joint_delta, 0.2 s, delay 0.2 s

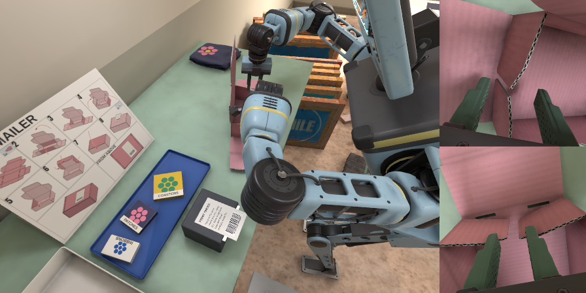R joints 144 47 -100 105 -77 90 -42, 516 -230 78, 1 1 -100, -99 -17 -1, 29. L joints 138 23 -94 111 93 -68 98, 475 -13 59, 14 -32 -94, 14 -93 34, 51. Torso joints 265. Base. Camera 423 593 641, 19 -63 -75, -96 -27 -2

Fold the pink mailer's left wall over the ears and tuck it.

R492500494499495496496502 L568401412533373417647481 B500500500
